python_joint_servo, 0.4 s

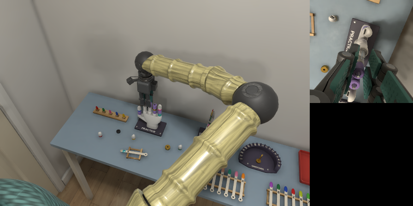R joints 118 45 55 104 -74 -72 -25, 745 -241 974, 0 0 -100, 96 -26 0, 18. Torso joints 631. Base. Camera -42 -338 1824, 67 5 -74, 8 -100 0
arm.servo_j([2.055, 0.794, 0.968, 1.813, -1.293, -1.263, -0.430])
arm.gripper.move(0.018)
torso.move(0.631)
base.move(0.000, 0.000, 0.000)

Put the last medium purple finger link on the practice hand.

arm.servo_j([2.056, 0.795, 0.967, 1.813, -1.294, -1.262, -0.431])
arm.gripper.move(0.028)
